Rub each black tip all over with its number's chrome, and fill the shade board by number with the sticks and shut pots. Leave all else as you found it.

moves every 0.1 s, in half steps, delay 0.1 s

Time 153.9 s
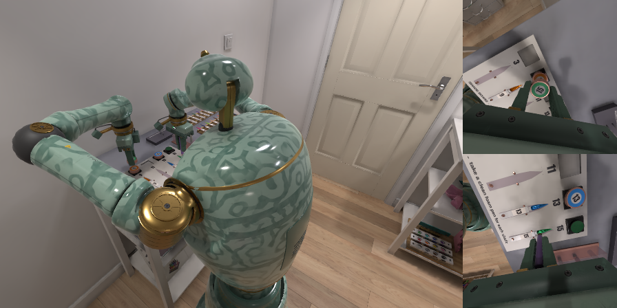C536 R451639449500600501418500557011e503596497 L408636425500600500473500596036e398570353

R455506531e487520493
R470504524
R491502511
hold
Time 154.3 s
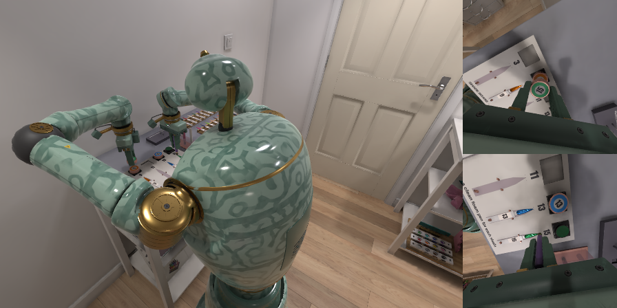C536 R443640454501600500418501557011e501599496 L408636424500600500473500596036e398570353

hold
hold
R517498488
R534498478
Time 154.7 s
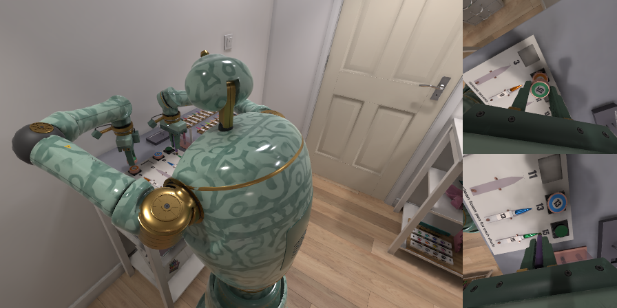C536 R443640455500600500418500557011e501599496 L408636424500600500473500596036e398570353

R541498475
R537500474
R520500478
R502500486
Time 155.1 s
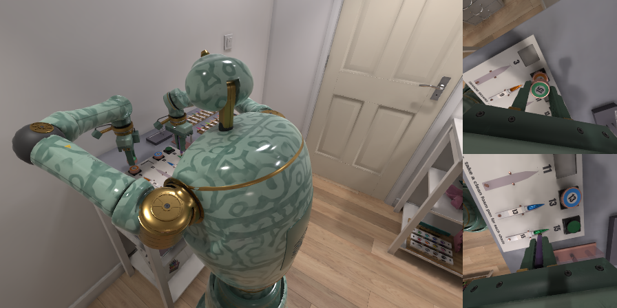C536 R450640450499600501418499557011e504597497 L408636424500600500473500596036e398570353

R487502495
R479504506
R466504522
R459506533
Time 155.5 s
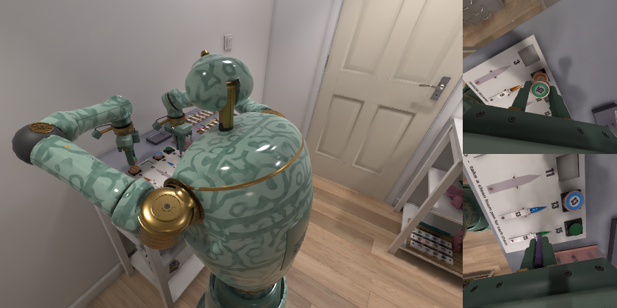C536 R449639449501600500418500557011e502597497 L408636424500600500473500596036e398570353

R471504526
R493502511
R515500490e506506503
R529498474e506502503
